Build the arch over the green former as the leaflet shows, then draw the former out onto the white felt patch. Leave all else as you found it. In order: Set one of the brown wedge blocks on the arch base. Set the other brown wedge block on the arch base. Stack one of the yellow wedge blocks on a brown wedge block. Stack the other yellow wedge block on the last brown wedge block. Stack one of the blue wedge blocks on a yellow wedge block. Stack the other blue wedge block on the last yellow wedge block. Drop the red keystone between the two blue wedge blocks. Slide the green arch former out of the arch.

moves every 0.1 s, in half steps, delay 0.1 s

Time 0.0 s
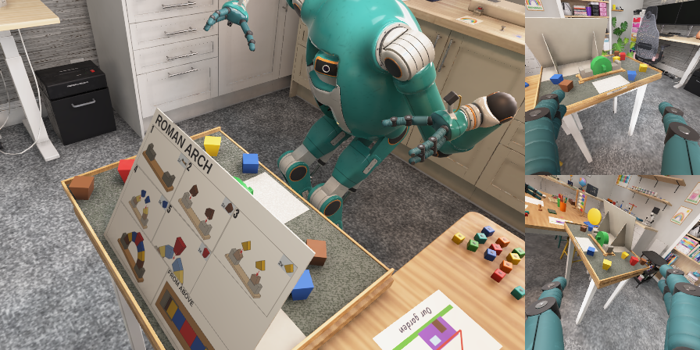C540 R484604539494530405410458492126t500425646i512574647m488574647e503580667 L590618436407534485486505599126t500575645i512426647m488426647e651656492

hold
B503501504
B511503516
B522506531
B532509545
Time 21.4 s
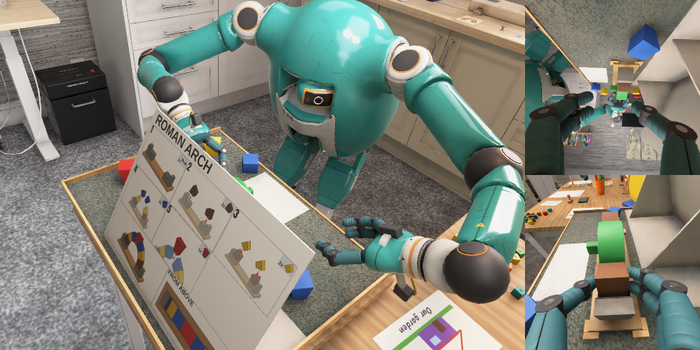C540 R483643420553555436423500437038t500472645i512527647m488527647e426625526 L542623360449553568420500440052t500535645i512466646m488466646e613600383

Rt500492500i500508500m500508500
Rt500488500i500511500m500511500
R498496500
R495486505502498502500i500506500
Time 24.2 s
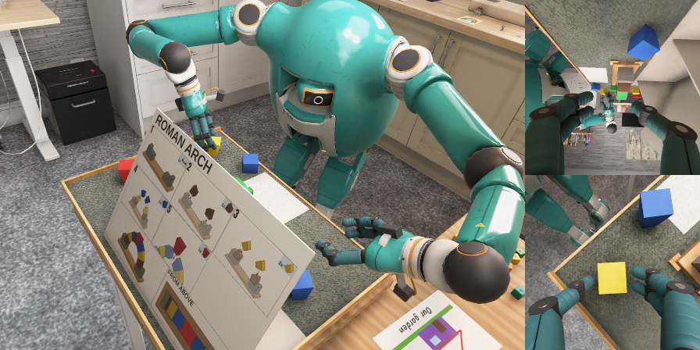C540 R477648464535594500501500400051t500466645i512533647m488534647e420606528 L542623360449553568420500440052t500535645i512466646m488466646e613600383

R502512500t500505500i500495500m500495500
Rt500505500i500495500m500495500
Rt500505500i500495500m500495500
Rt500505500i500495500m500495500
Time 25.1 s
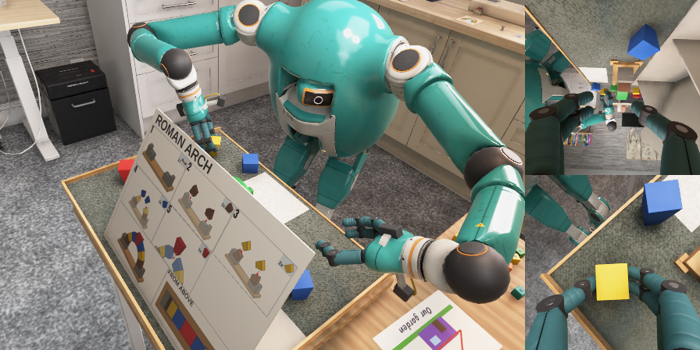C540 R477651464535594500501500400035t500474645i512526646m488526646e420607528 L542623360449553568420500440052t500535645i512466646m488466646e613600383

R503452488489516489500
R505446476482526480500i500487497
R509440459479532471500
R513436441476536467500
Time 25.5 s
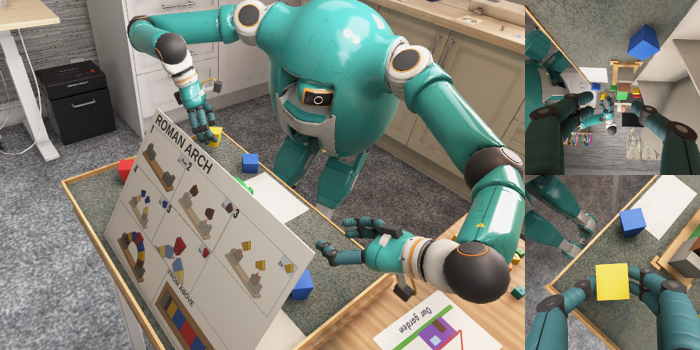C540 R478640460544589485485491402035t500474645i512526646m488526646e419603533 L542623361449553568420500440052t500535645i512466646m488466646e613600383

R515436425476538463500
R516440415479536461500
R513450407479536459500e507532479
R512462405481534457500e509540475
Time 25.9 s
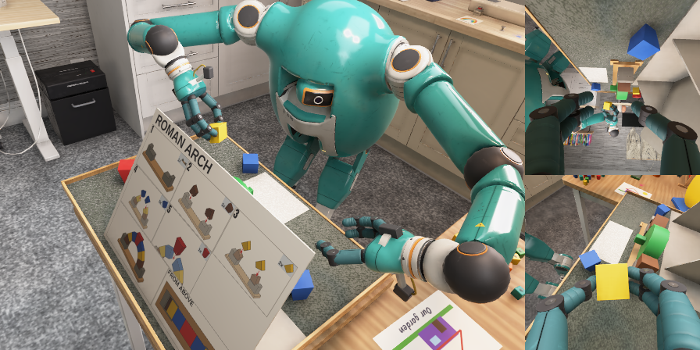C540 R482626442558570458455484412035t500474645i512526647m488526646e420606534 L542623361449553568420500440052t500535645i512466646m488466646e613600383

R509482408483534456500
R508502416485534458500
R506520434487532462500
R504532452490528467500
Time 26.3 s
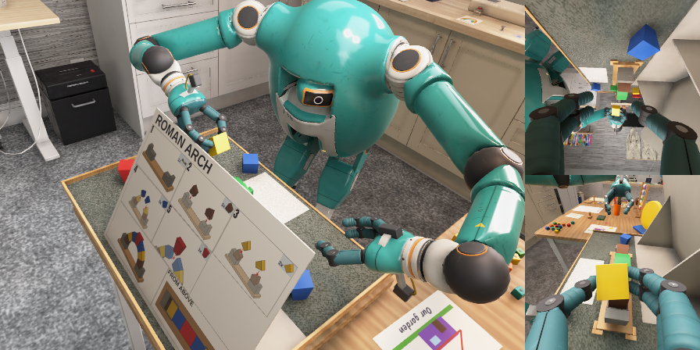C540 R484622423562544435431492428035t500474645i512526647m488526646e423617528 L542623360449553568420500440052t500535645i512466646m488466646e613600383

R501540474493518477500
R501542490495510489500
R500528498
R500510500
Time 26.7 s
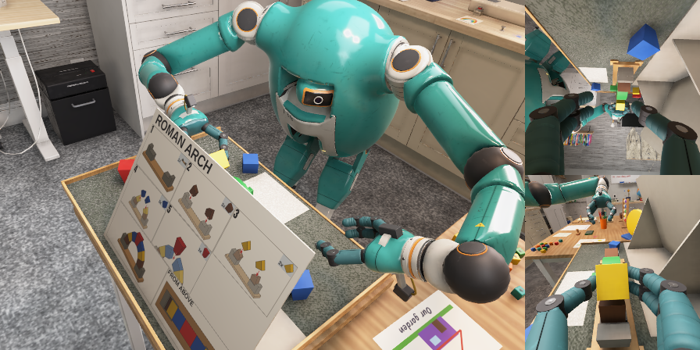C540 R484630418560532426422500437035t500474645i512526647m488526646e427628530 L542623361449553568420500440052t500535645i512466646m488466646e613600383

hold
hold
R504510499
R506520497
R506522497502500500500
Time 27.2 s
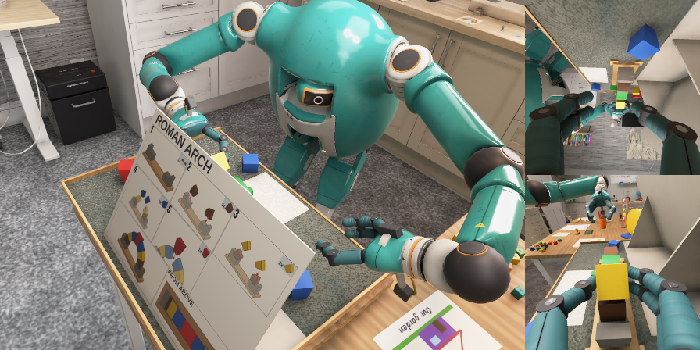C540 R484631417559532426422499437035t500474645i512526647m488526646e428629530 L542623360449553568420500440052t500535645i512466646m488466646e613600383

R504518499
R502512498
R500508498
R500504500
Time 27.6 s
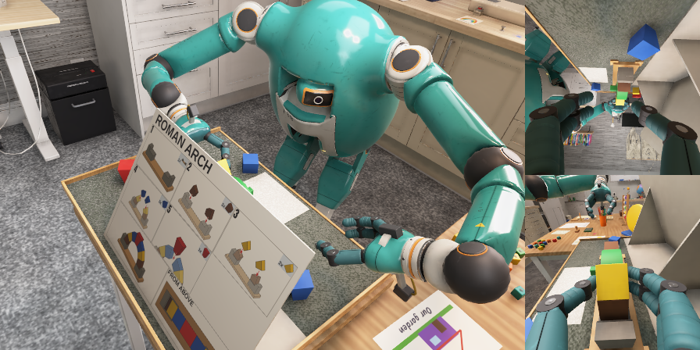C540 R485635417559533427422500437035t500474645i512526647m488526646e429631530 L542623360449553568420500440052t500535645i512466646m488466646e613600383

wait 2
Rt500512497i500491498m500491498
R500500500t500504499i500497499m500497499
Rt500499500i500501500m500501500
Rt500498500i500502500m500502500
Rt500497500i500503500m500503500
Rt500496500i500504500m500504500
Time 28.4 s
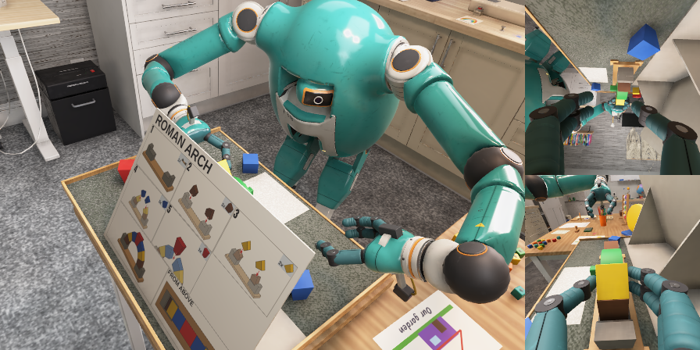C540 R485635417559533427422500437039t500472645i512528647m488528647e429631530 L542623361449553568420500440052t500535645i512466646m488466646e613600383

Rt500488500i500512500m500511500
R498496502t500488500m500511500
R493482507502498502500t500491500
R484470514503496506500
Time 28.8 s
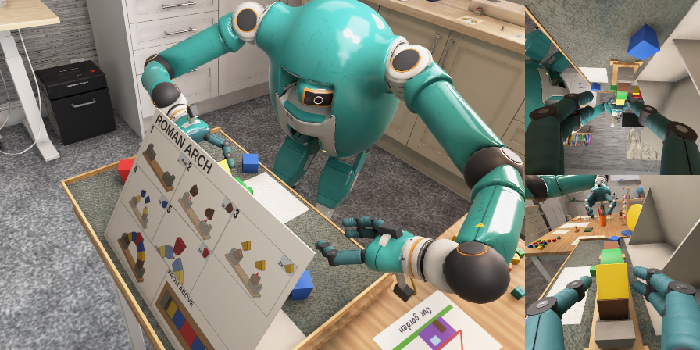C540 R485635417560533427422500437060t500461646i512538647m488538647e429631530 L542623360449553568420500440052t500535645i512466646m488466646e613600383

R465462520508492513500
R445462523514488518500
R418470524519484523500
R397482522523482525500
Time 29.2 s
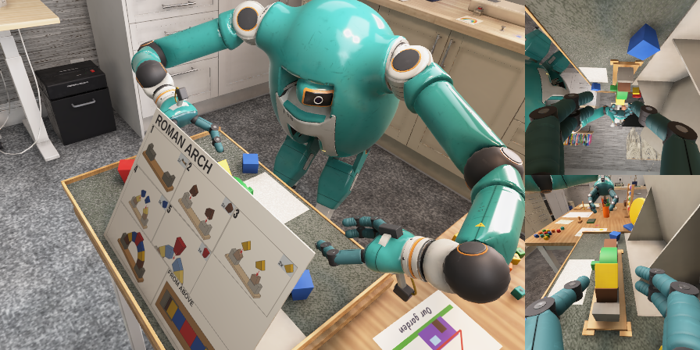C540 R475627422560545434427497432064t500459645i512540647m488540647e424621531 L542623361449553568420500440052t500535645i512466646m488466646e613600383

R387498518523482527500
R390518513523484525500
R405536506522484521500
R426548499520486519500
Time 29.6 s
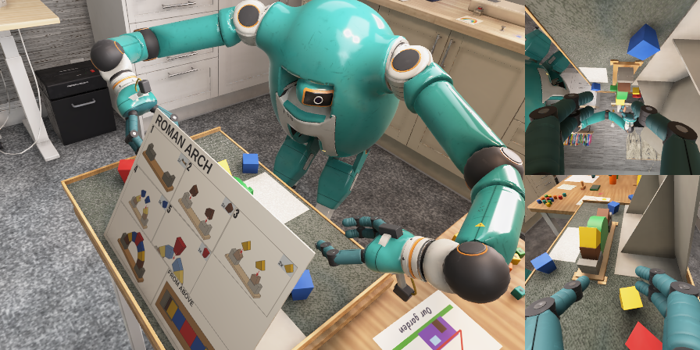C540 R451629426557566451437497422064t500459645i512540647m488540647e421610527 L542623361449553568420500440052t500535645i512466646m488466646e613600383

R461554493516490516500
R489550493513492512500
R503530494507496507500
hold
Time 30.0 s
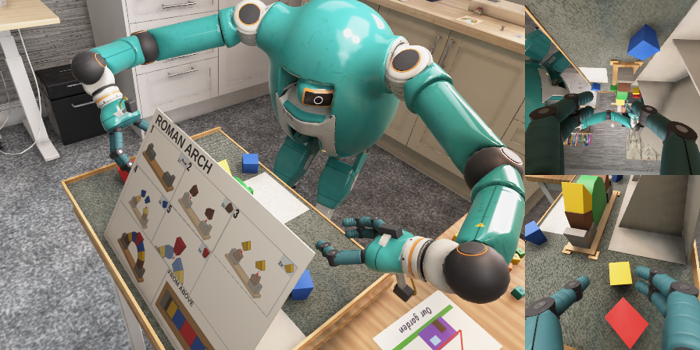C540 R444640425554576464444500417064t500459645i512540647m488540647e421610520 L542623360449553568420500440052t500535645i512466646m488466646e613600383

R500500500500500502500
R500500500
R500504496t500504500i500496500m500496500
R502518482500498500500t500505500i500495500m500495500
R503534472t500505500i500495500m500495500
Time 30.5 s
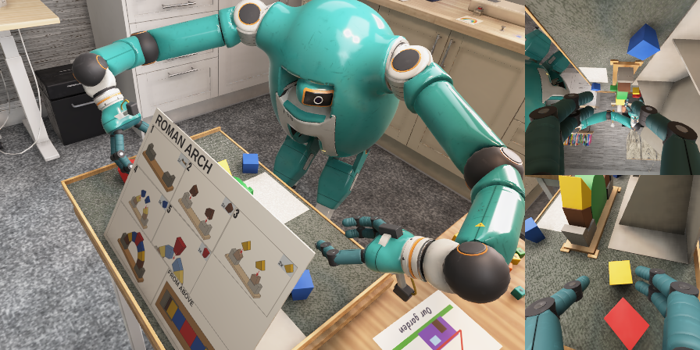C540 R444641425553577464444500417063t500459646i512539647m488540647e422610519 L542623361449553568420500440052t500535645i512466646m488466646e613600383

R507542475502498502500i500498500m500498500
R508542483t500508499i500494499m500494499
R509534491t500503500i500497500m500498500
R506526497t500499500i500499500m500499500
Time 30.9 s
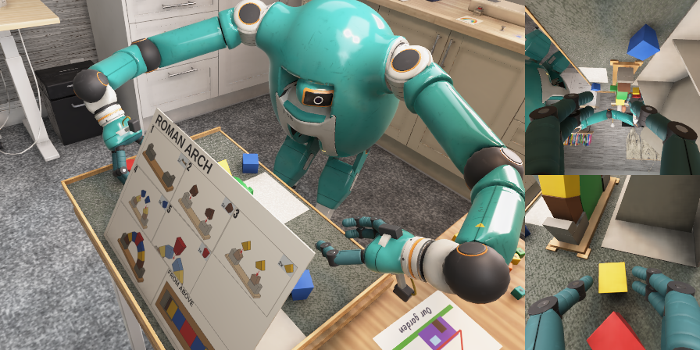C540 R445649420553577465445500416053t500465645i512534647m488535646e424614514 L542623360449553568420500440052t500535645i512466646m488466646e613600383

R502512498t500497500i500502500
Rm500501500
Rt500499500
hold
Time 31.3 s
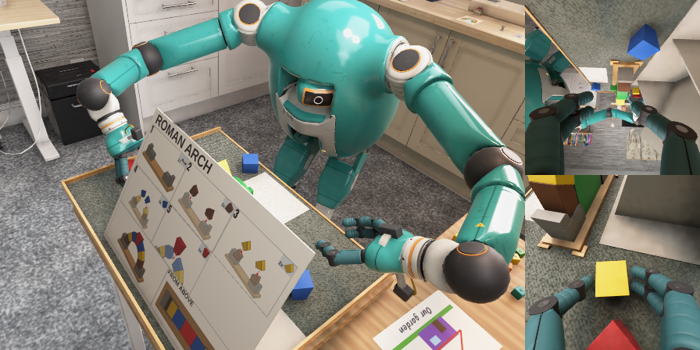C540 R446652419553577465445500416052t500465645i512534646m488534646e424615513 L542623361449553568420500440052t500535645i512466646m488466646e613600383

Rt500504500i500496500m500496500
Rt500505500i500495500m500495500
hold
Rt500505500i500495500m500495500
Rt500505500i500495500m500495500
Ri500495500m500495500
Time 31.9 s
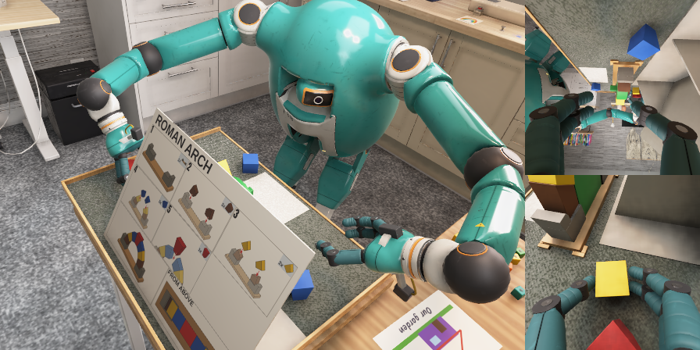C540 R446652419553577465445500416043t500470645i512529646m488529646e424615513 L542623360449553568420500440052t500535645i512466646m488466646e613600383

Rt500501500i500495500m500495500
Rt500503500i500498500m500498500
Rt500509498i500495499m500495499
Rt500515495i500491497m500491497
Rt500516495i500489497m500489497
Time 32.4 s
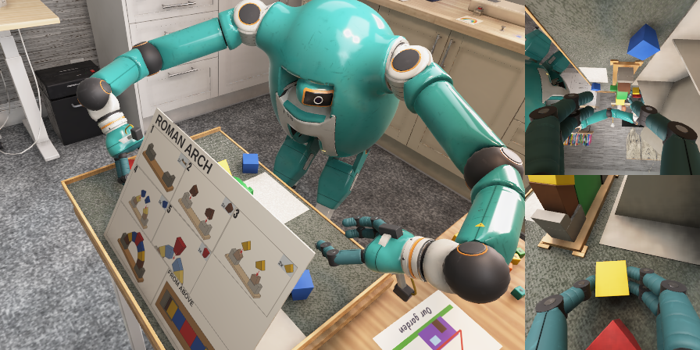C540 R446652420553577465445500416036t500473646i512526647m488526647e424615513 L542623361449553568420500440052t500535645i512466646m488466646e613600383

Rt500516495i500488497m500487497
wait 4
R502482500e494484499
R502460500503502504500
R508438501507504511500
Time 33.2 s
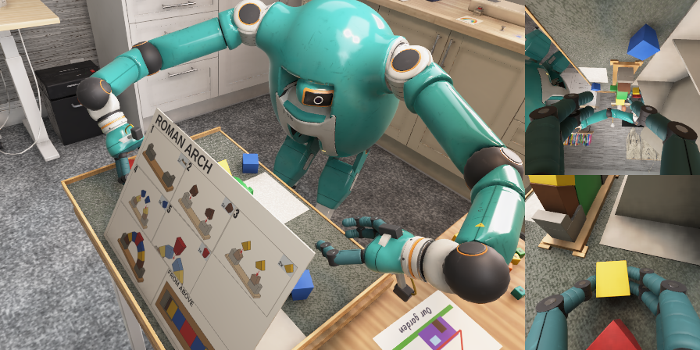C540 R446651420553577465445500416035t500474645i512526647m488526647e424614514 L542623360449553568420500440052t500535645i512466646m488466646e613600383

R520428500512508516500 L500500500
R544422501516510520500
R566422500517510524500
R585428498517510524500
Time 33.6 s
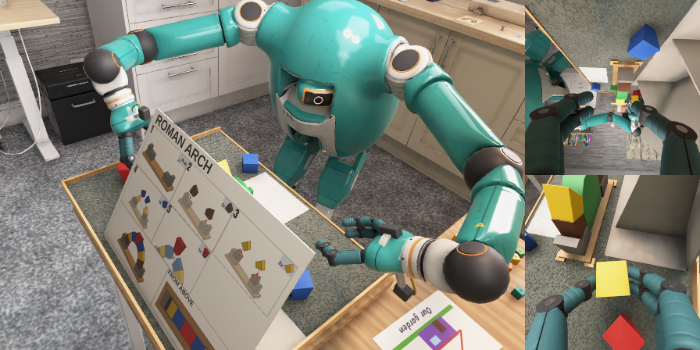C540 R451636420542585469441500419035t500474645i512526647m488526647e422604510 L542623361449553568420500440052t500535645i512466646m488466646e613600383

R594434493518510520500
R597438478518510518500
R595444461516508518500
R591452445514506516500
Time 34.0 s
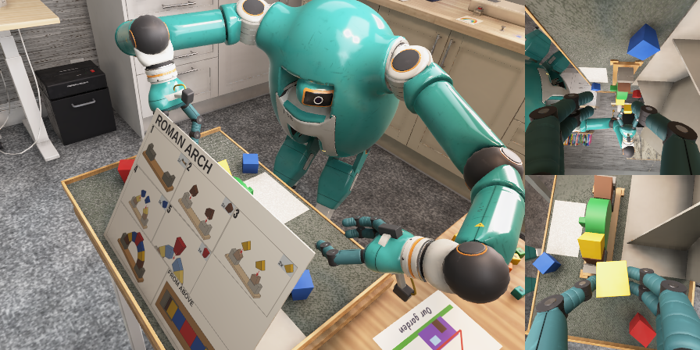C540 R470622418525594479435500424035t500474645i512526647m488526647e427593494 L542623361449553568420500440052t500535645i512466646m488466646e613600383

R585460432514508514500
R584474426516508516500
R583492428518508518500e612438409
R580516437520510521500e618444422
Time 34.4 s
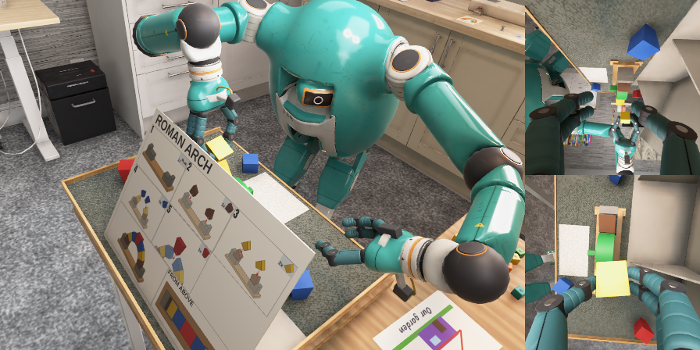C540 R488613404512599489431501428035t500474645i512526647m488526647e445582470 L542623361449553568420500440052t500535645i512466646m488466646e613600383

R571534446521512523500e627468433
R557548459521512523500
R546552467521510523500
R530554482518508516500
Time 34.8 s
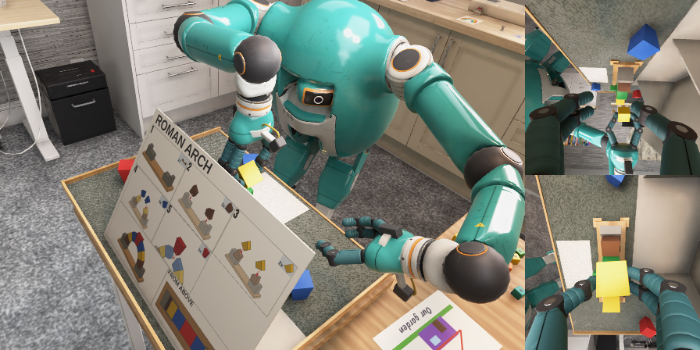C540 R503619392496600506425501434035t500474645i512526647m488526647e472574454 L542623360449553568420500440052t500535645i512466646m488466646e613600383

R515550492509504509500
R502534496503502504500
R500514498
hold
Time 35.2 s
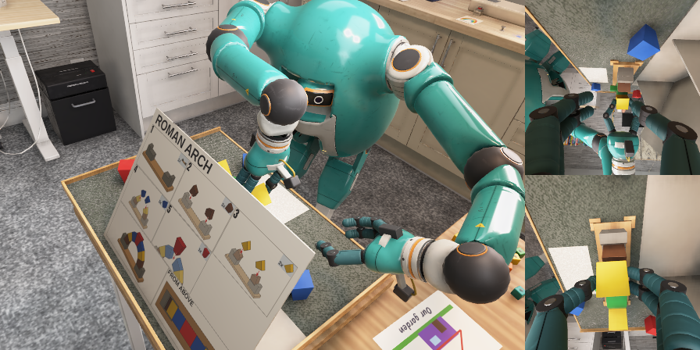C540 R507629390487598516422500437035t500474645i512526647m488526647e487578450 L542623360449553568420500440052t500535645i512466646m488466646e613600383

R500500500
hold
R496506500498500502500
R494516501498498504500
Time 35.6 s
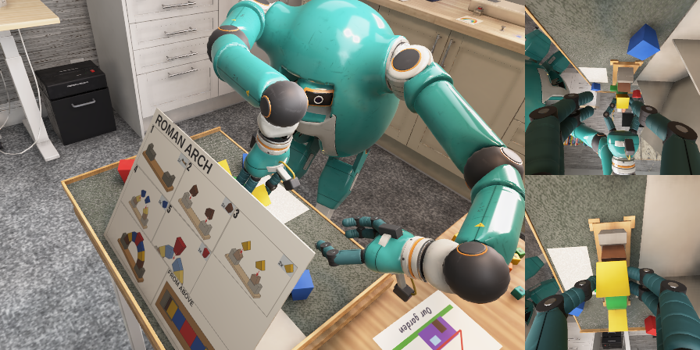C540 R507630390487598515422500437035t500474645i512526647m488526647e487578450 L542623360449553568420500440052t500535645i512466646m488466646e613600383

R494520501500498504500
R496518501
R498512502
R498508502
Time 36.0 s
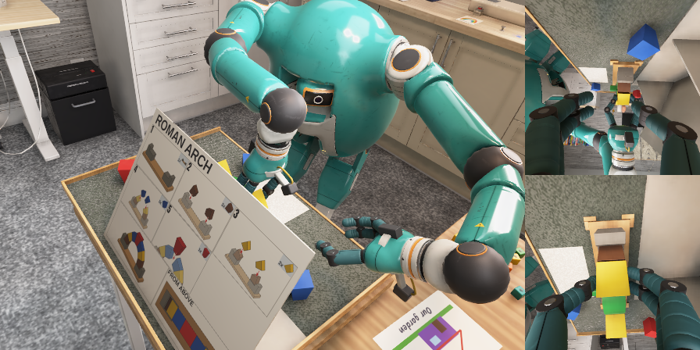C540 R506633390485598515423498436035t500474645i512526647m488526647e486580450 L542623360449553568420500440052t500535645i512466646m488466646e613600383

R498504500
R498502500
hold
hold
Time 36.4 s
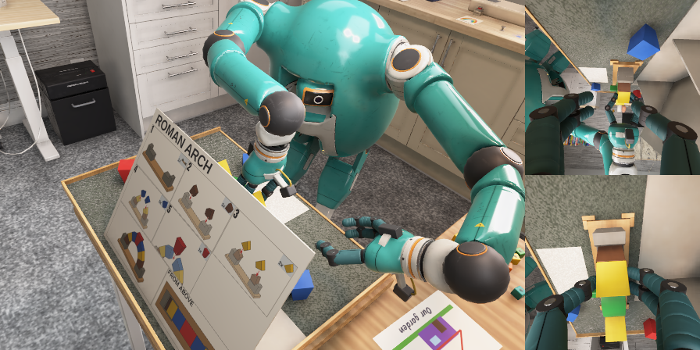C540 R506634390485598514423497436035t500474645i512526647m488526647e485581450 L542623361449553568420500440052t500535645i512466646m488466646e613600383

R500500500t500510498i500492498m500491498 L515502528
Rt500502500i500498500m500498500 L531504558
Rt500499500i500501500m500501500 L546500568e595482532
Rt500498500i500503500m500503500 L549496560500500500500
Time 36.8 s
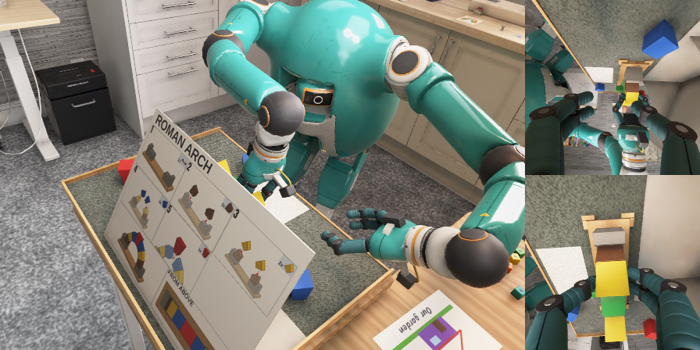C540 R505634390485598515423498436036t500473646i512526647m488526647e485581450 L546623368449553568420500440052t500535645i512466646m488466646e621600385

R500500500t500497500i500504500m500504500 L532496536
Rt500495500i500505500m500506500 L513498512
Rt500488500i500512500m500512500
R500494500
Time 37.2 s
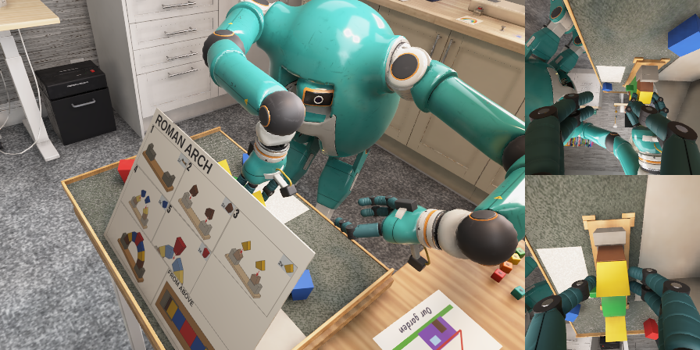C540 R506634390485598515423498436045t500468646i512531647m488531647e485581450 L552623375449553568420500440052t500535645i512466646m488466646e633596390

R502480500498504500500
R502462500494508499500
R501444510490514497500
R499430524484520496500e439454519
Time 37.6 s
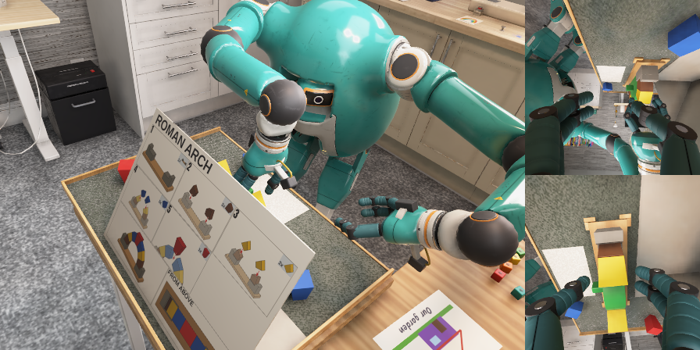C540 R506629390486598512420496440063t500459646i512540647m488540647e484579451 L552623375449553568420500440052t500535645i512466646m488466646e633596390

R493436543482522496500e418446530
R486452563487522494500e408446543
R482476582489520493500e399462552
R480494598489520495500e398486558
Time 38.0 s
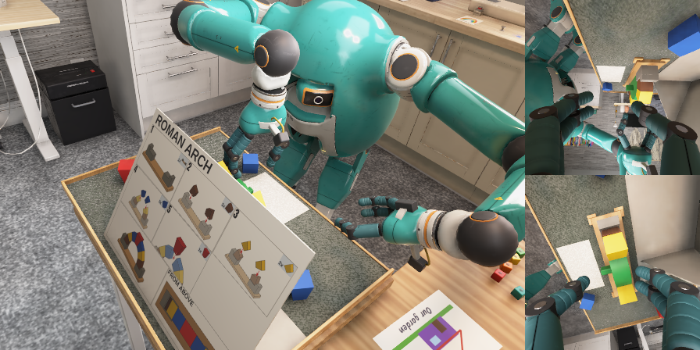C540 R504617401490600502412493454064t500459646i512540647m488540647e468568457 L552623375449553568420500440052t500535645i512466646m488466646e633596390

R485516609491520495500e406506559
R492536612491520493500
R501550611491520493500
R503556607489522491500
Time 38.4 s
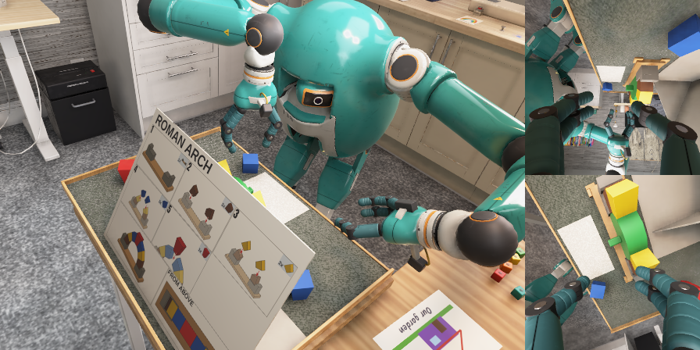C540 R502621424494600494405493468064t500459646i512540647m488540647e447568471 L552623375449553568420500440052t500535645i512466646m488466646e633596390

R506562601489526491500
R505564591489526491500e459546539
R505560561491522491500
R503552529493518491500
